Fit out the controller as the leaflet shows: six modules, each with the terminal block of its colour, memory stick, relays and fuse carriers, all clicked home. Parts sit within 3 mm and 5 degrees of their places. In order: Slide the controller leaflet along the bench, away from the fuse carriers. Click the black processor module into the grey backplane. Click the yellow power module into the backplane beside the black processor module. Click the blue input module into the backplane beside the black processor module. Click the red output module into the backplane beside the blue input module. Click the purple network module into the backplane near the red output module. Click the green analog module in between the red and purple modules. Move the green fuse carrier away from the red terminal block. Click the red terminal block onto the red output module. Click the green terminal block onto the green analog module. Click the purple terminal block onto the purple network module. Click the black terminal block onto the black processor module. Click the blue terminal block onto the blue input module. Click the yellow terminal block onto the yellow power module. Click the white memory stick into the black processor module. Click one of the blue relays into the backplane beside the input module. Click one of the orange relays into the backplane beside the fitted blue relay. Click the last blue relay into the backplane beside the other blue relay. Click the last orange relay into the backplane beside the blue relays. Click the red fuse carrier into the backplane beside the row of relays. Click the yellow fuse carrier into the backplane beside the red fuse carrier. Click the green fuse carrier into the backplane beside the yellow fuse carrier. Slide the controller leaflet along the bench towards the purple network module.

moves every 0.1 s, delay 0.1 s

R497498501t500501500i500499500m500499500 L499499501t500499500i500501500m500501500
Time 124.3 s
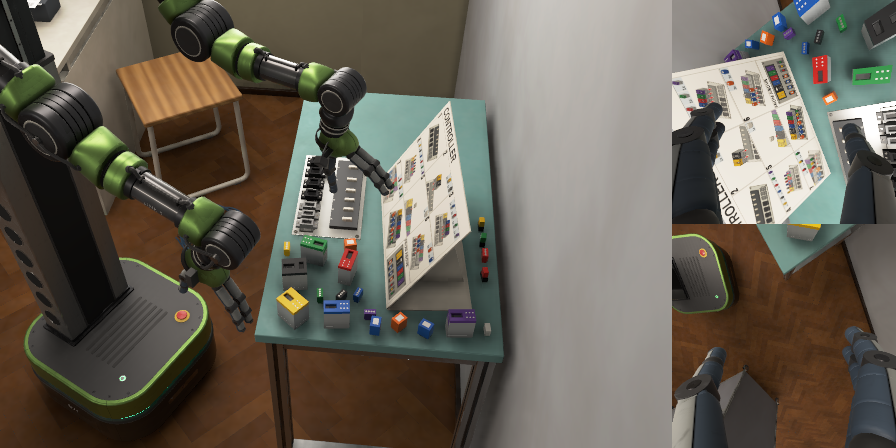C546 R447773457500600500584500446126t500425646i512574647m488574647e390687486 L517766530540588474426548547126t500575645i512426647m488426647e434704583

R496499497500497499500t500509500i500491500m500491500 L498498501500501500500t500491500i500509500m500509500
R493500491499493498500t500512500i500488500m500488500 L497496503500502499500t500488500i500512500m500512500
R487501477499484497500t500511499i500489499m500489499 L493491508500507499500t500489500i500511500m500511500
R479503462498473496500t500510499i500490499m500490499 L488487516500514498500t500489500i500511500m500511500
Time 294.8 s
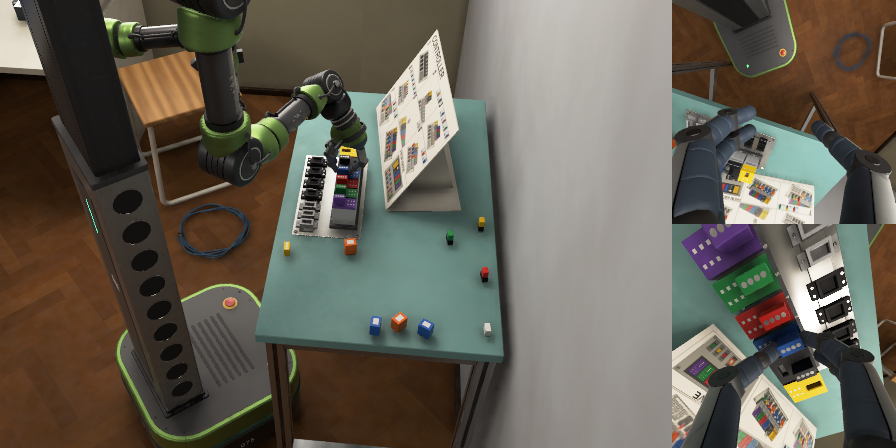C546 R512802584498600506410496544026t500489646i512524648m488541647e453732516 L440776620506600495485505599061t500539646i512461647m488461647e355724614

hold
hold
hold
Rt500511496i500481495
R500500500t500504499i500494499
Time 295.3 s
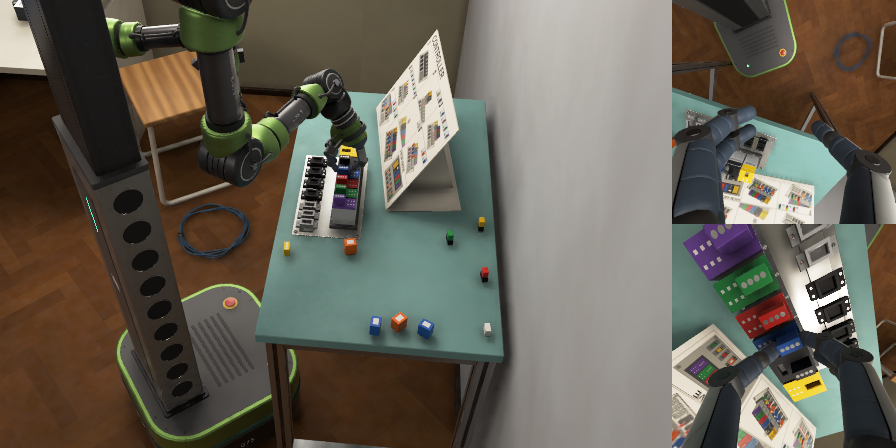C546 R512801584498600506410496544027t500488647i512524648m488541647e453732516 L441776620506600495485505599061t500539646i512461647m488461647e355724614

Rt500499500i500501500m500501500
R500499499t500498500i500502500m500503500
R500494499t500497499i500503499m500504500
R499487498t500496499i500504499m500505500
R495478493500503500500t500481499i500510499m500512500
R488472484499507500500t500474499i500514499m500516500
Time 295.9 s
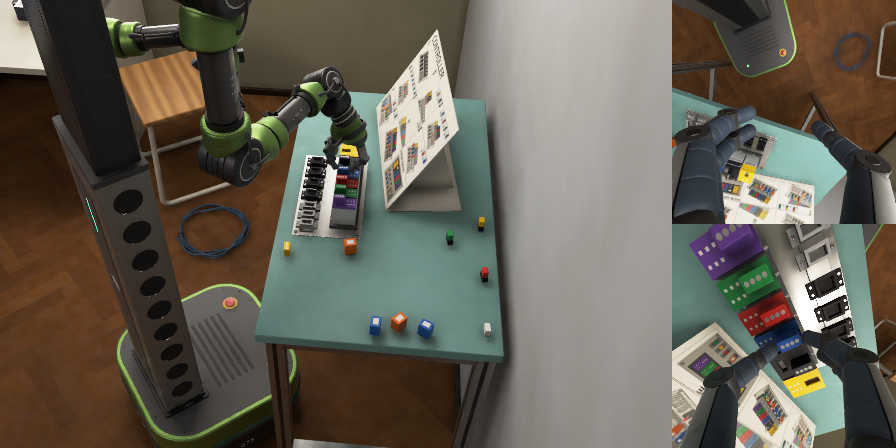C546 R512799584498600506410496544037t500483646i512528648m488545647e453732516 L441776620505600495485505599061t500539646i512461647m488461647e355724614

R476475468498515501500t500479499i500510499m500511499
R465483452497522501500m500503499
R457495440497527502500m500497500
R454504435497529502500m500495500
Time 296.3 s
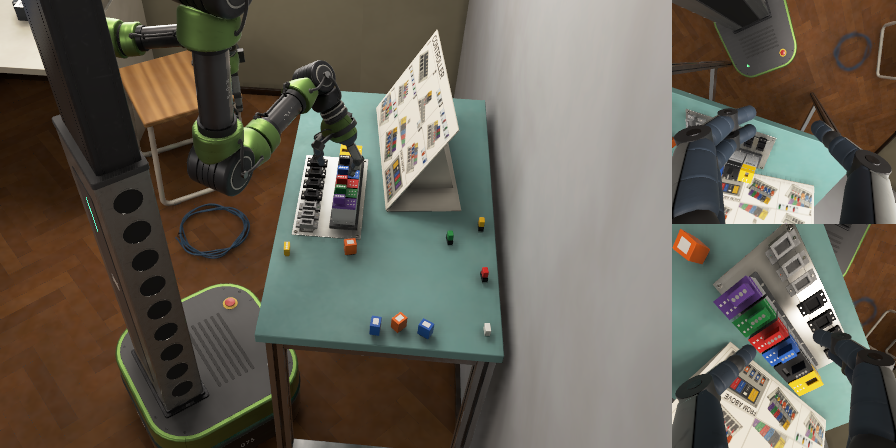C546 R505792574498600504419496559072t500460645i512540647m488557646e449732509 L441776620505600495485505599061t500539646i512461647m488461647e355724614

R453513434496529502500m500493500
R453518435496529503500m500493500
R454524437496529503500m500493500
R456528439497528503500i500499500m500493500
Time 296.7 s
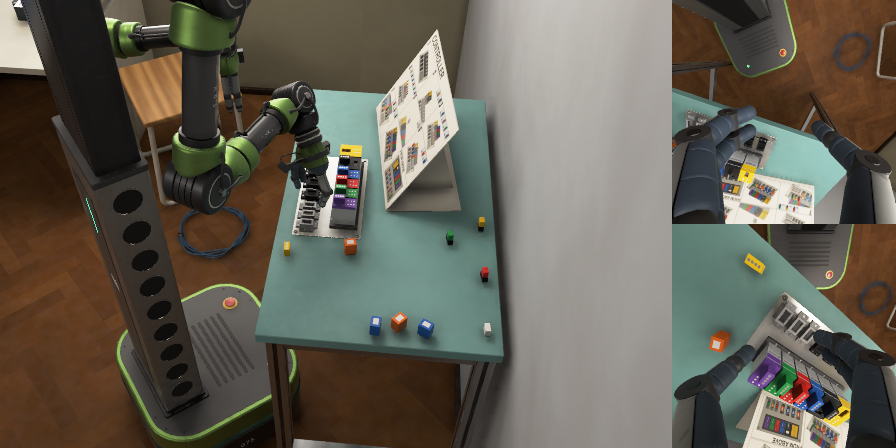C546 R489796553497600502443497582069t500459645i512540647m488549647e441728493 L440776620506600495485505599061t500539646i512461647m488461647e355724614

R461531446497525503500m500493500
R468531455498520503500m500493500
R479525471499514502500
R489518484
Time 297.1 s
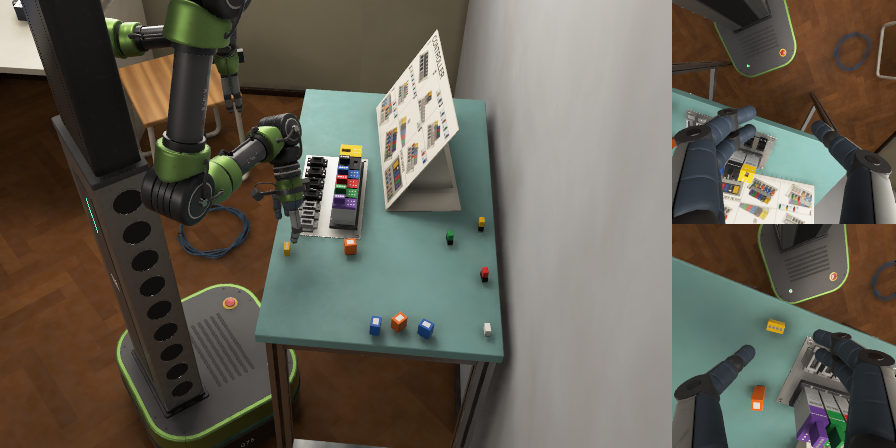C546 R477806536495600500467498594064t500459645i512539647m488541647e434723482 L440776620506600495485505599061t500539646i512461647m488461647e355724614

R496510494
R498506498
hold
hold
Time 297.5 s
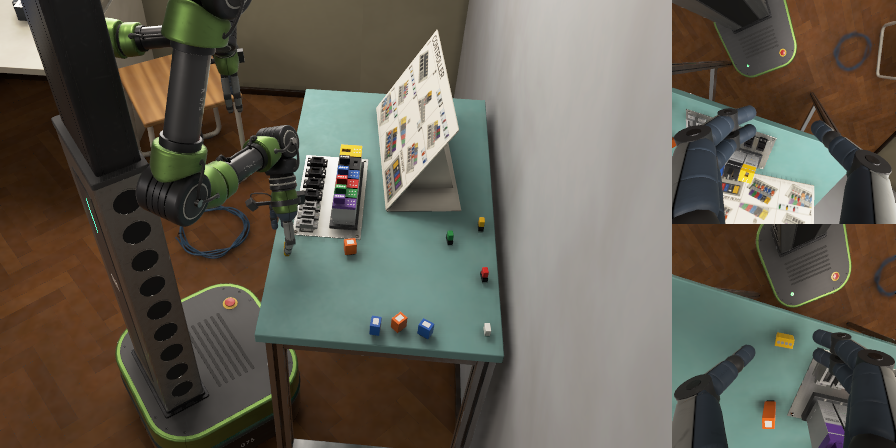C546 R475809533494600500471498596064t500459645i512539647m488540647e433722480 L440776620506600495485505599061t500539646i512461647m488461647e355724614

hold
R500506500t500504500i500496500m500496500
R500513500t500512500i500488500m500488500
R499521500t500512500i500488500m500488500
R499523501t500505500i500497500m500497500
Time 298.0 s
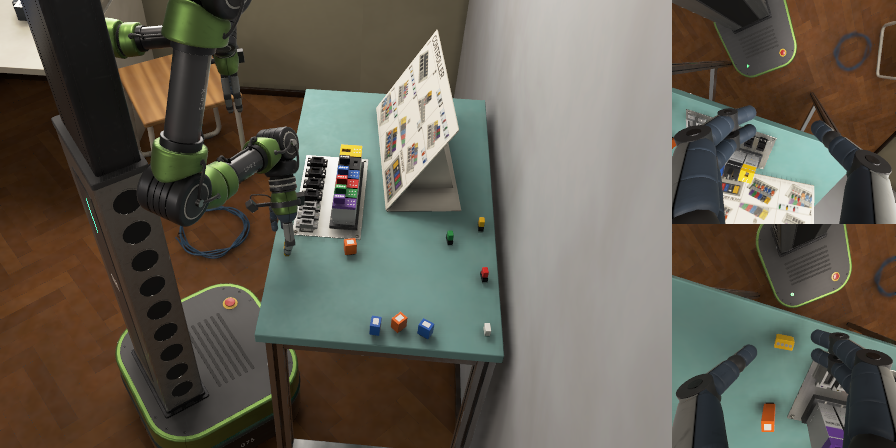C546 R475811533494600500471498596055t500463645i512535647m488536647e433723481 L440776620506600495485505599061t500539646i512461647m488461647e355724614

R499521501t500508499i500494499m500494499
R500515501t500503500i500496500m500496500
R500509500t500507499i500494499m500494499
Rt500516495i500487497m500487497
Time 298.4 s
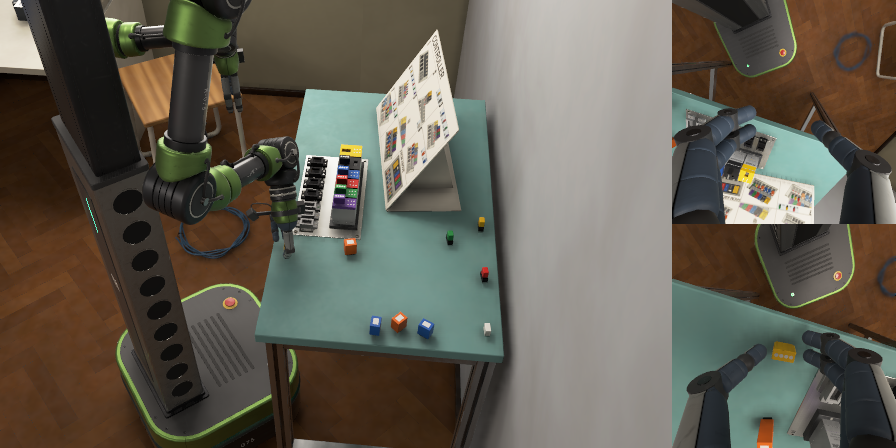C546 R474818533494600500471498596037t500473645i512527646m488527646e435724483 L440776620506600495485505599061t500539646i512461647m488461647e355724614

Rt500504500i500497500m500497500
Rt500495502i500503501m500502501
Rt500491503m500505502
Rm500503501
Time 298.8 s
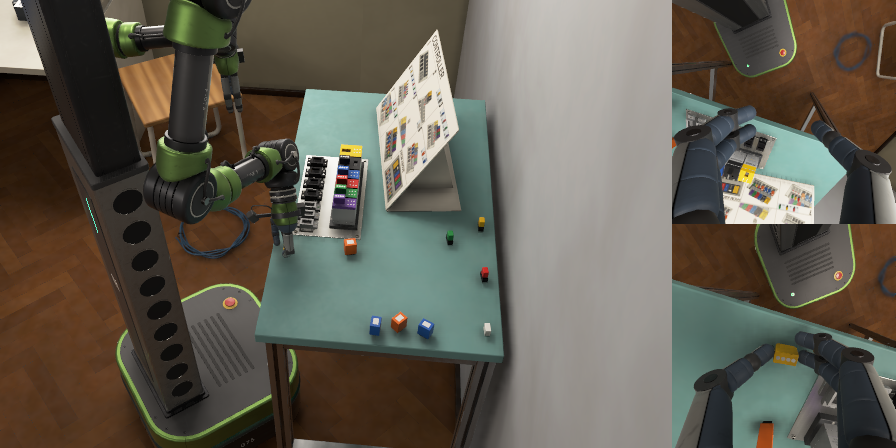C546 R474819533494600500471498596026t500479644i512521646m488522646e435724483 L440776620506600495485505599061t500539646i512461647m488461647e355724614

Rt500515499m500487499
Rt500517498m500484496
Rt500517497m500484496
Rt500519495m500482493
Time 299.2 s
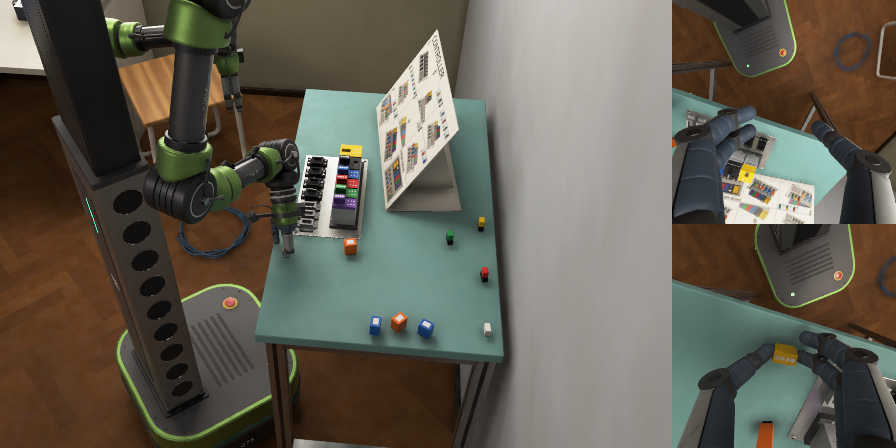C546 R474819533494600500471498596023t500483646i512525646m488519647e435724483 L440776620506600495485505599061t500539646i512461647m488461647e355724614

Rt500519494
hold
Rt500515494m500479492
Rt500514495m500477492
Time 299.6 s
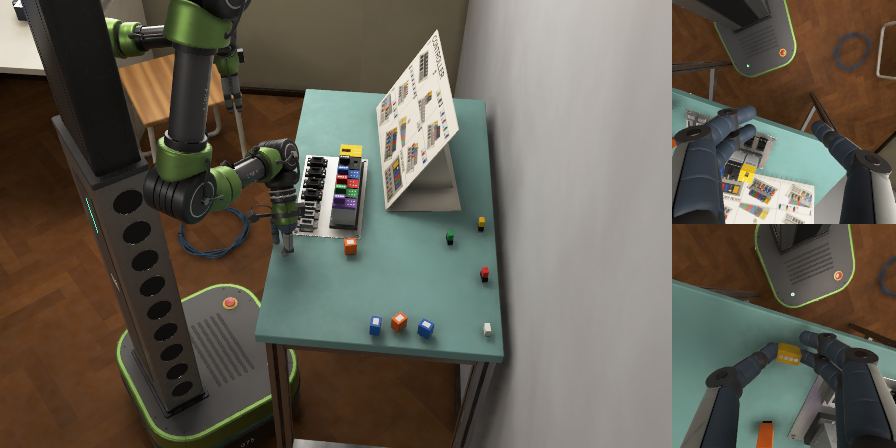C546 R474819533494600500471498596020t500487646i512525646m488522647e435724483 L440776620506600495485505599061t500539646i512461647m488461647e355724614

hold
hold
R500493500
R501484502500499500500
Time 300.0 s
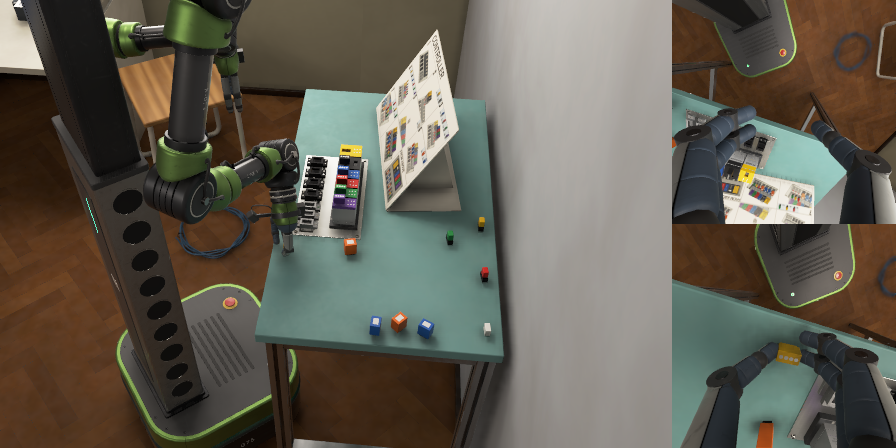C546 R474819533494600500471498596020t500486647i512525646m488522647e435724483 L440776620506600495485505599061t500539646i512461647m488461647e355724614

R506468511500493500500
R512456523500486500500
R521451539500476500500
R528453552500468500500
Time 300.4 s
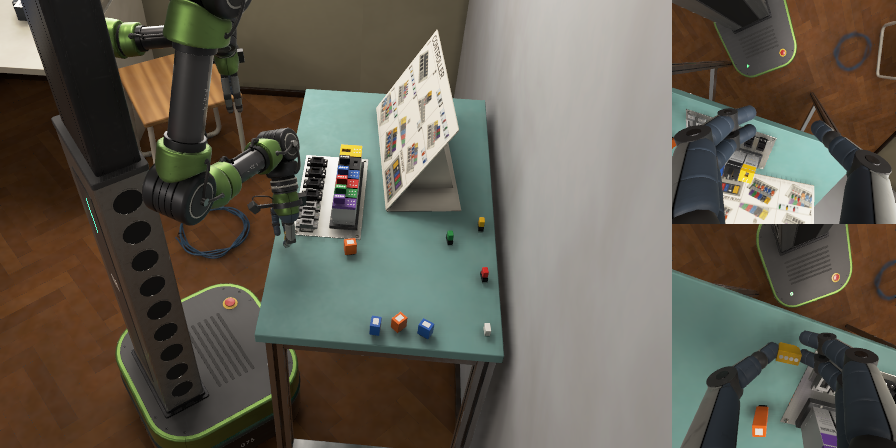C546 R476811536494600500465498594020t500487647i512525646m488522647e435724482 L440776620506600495485505599061t500539646i512461647m488461647e355724614

R534459562500462500500
R536465568500459500500
R537472571500457500500
R538477572500456500500
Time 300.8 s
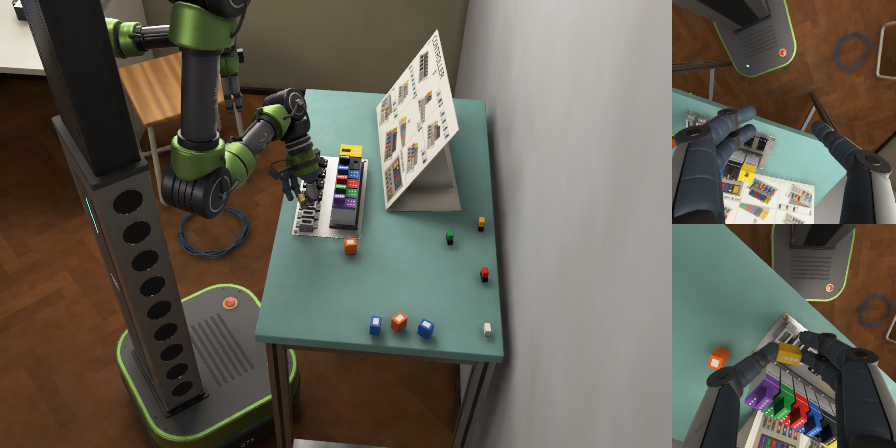C546 R486797554494600498432497574020t500487647i512525646m488522647e442728491 L440776620506600496485505599061t500539646i512461647m488461647e355724614

R539482572500455500500
R539487573500455500500
R540493573501454500500
R539500572501455500500
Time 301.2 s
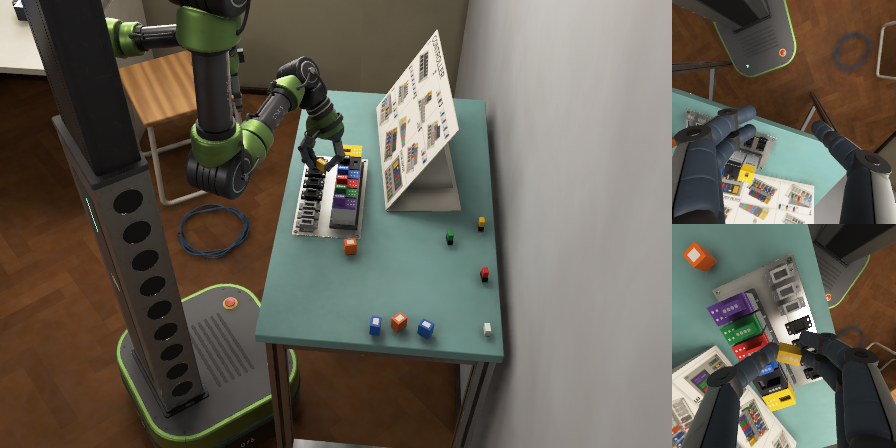C546 R499790578495600495405497532020t500487647i512525646m488522647e450732508 L440776620506600495485505599061t500539646i512461647m488461647e355724614

R535510564501460500500
R528518553501467500500
R518520534501478500500
R509518517502488500500
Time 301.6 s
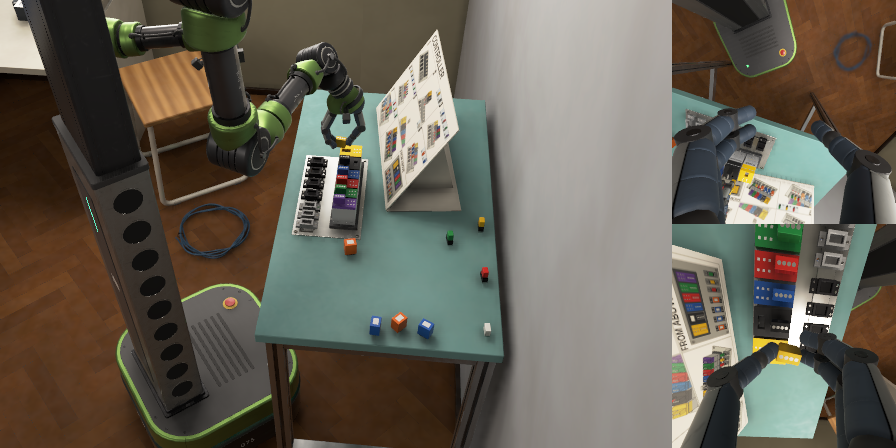C546 R511792600497600492401496486020t500487647i512525646m488522647e457732524 L441776620505600495485505599061t500539646i512461647m488461647e355724614

R502512505
R500507500
R499503499
hold
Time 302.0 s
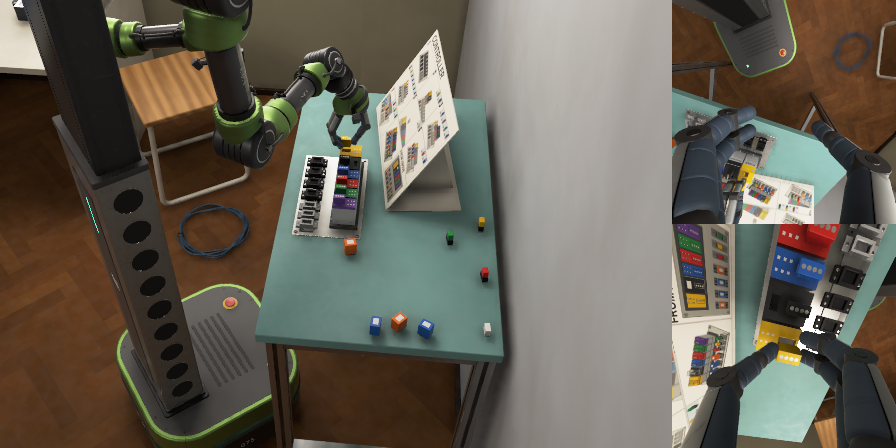C546 R514797605498600493403496475020t500487647i512525646m488522647e459732527 L441776620505600495485505599061t500539646i512461647m488461647e355724614

hold
hold
hold
hold
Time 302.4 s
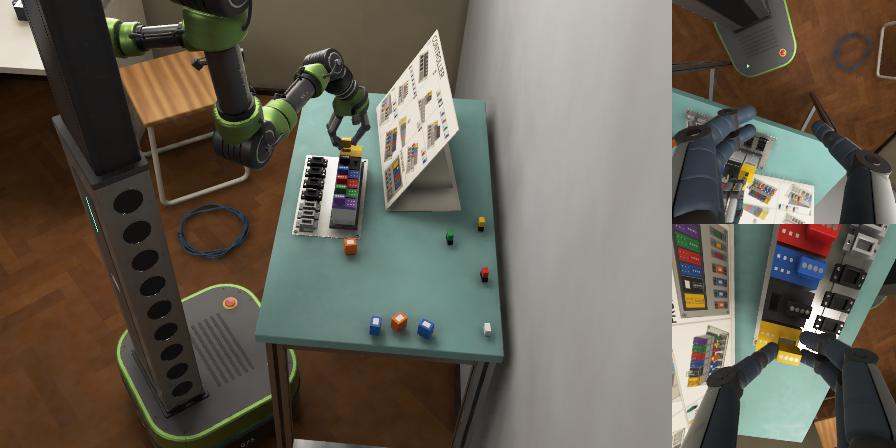C546 R514797605498600494403496475020t500487647i512525646m488522647e459732527 L441776620505600495485505599061t500539646i512461647m488461647e355724614

hold
R499499498
hold
R499499498
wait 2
R500502499500499499500
R500504498
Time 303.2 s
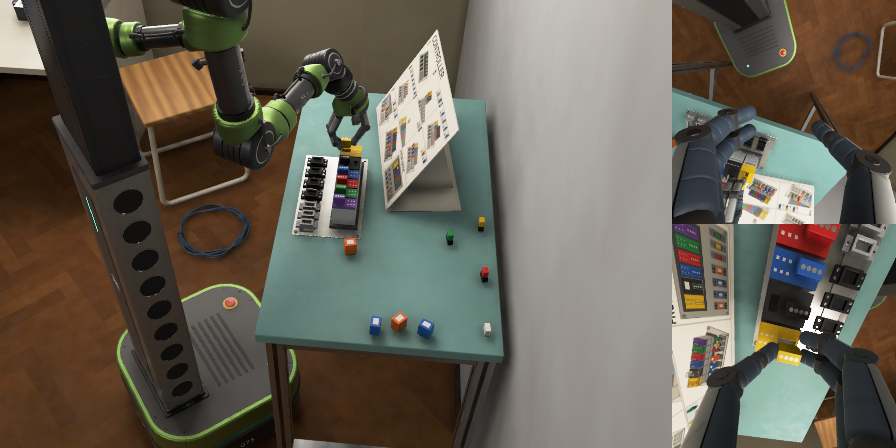C546 R514797604498600494403496475020t500487647i512525646m488522647e459732527 L441776620505600495485505599061t500539646i512461647m488461647e355724614

R500506498
R500507498
R500508499
R500509499
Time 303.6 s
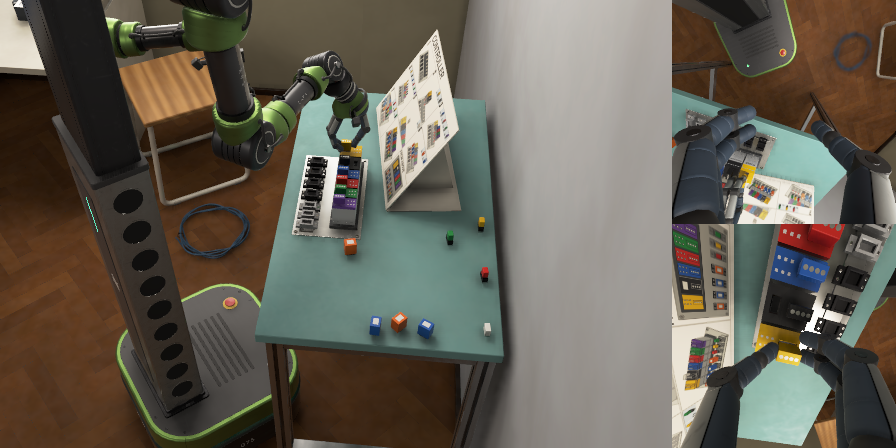C546 R514799604499600494403497474020t500487647i512525646m488522647e459732527 L441776620505600495485505599061t500539646i512461647m488461647e355724614

R499510499
R499510499
R499510499
R499511498
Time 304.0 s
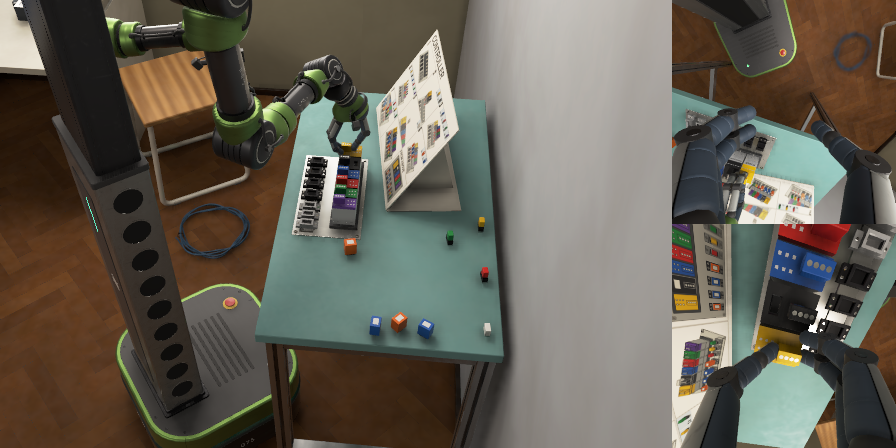C546 R514801604499600494403497474020t500487647i512525646m488522647e459732527 L440776620506600495485505599061t500539646i512461647m488461647e355724614

R499511498
hold
R499506498
R499502497
